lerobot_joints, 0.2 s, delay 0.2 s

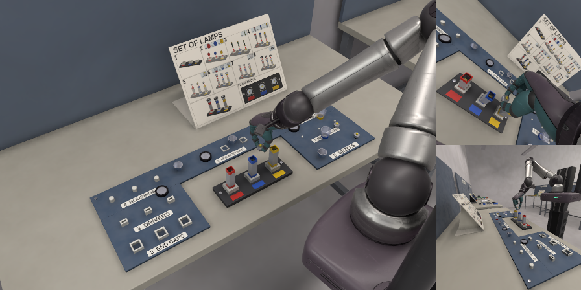R joints 67 53 65 129 -121 37 89, 470 -58 131, -1 0 -100, 100 -8 -1, 7, tips 15 31 124, 15 60 125, 7 45 63, -10 42 56, -22 41 51. Torso joints 806. Camera -89 574 962, 55 -46 -70, -67 -75 -3
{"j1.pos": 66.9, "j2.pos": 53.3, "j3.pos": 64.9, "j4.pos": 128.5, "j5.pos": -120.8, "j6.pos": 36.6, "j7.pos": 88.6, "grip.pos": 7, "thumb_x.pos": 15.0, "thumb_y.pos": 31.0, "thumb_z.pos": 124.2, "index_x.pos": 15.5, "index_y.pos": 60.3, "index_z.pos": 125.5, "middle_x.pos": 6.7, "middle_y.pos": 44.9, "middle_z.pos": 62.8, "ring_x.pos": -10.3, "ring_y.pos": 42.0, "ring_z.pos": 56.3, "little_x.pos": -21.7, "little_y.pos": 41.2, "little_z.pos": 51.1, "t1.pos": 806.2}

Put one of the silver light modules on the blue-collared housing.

{"j1.pos": 61.7, "j2.pos": 57.5, "j3.pos": 64.1, "j4.pos": 128.7, "j5.pos": -125.4, "j6.pos": 41.6, "j7.pos": 93.1, "grip.pos": 0, "thumb_x.pos": 16.3, "thumb_y.pos": 41.6, "thumb_z.pos": 121.3, "index_x.pos": 17.2, "index_y.pos": 50.3, "index_z.pos": 122.2, "middle_x.pos": 6.6, "middle_y.pos": 44.3, "middle_z.pos": 63.0, "ring_x.pos": -10.1, "ring_y.pos": 41.8, "ring_z.pos": 56.4, "little_x.pos": -21.3, "little_y.pos": 41.2, "little_z.pos": 51.0, "t1.pos": 806.3}
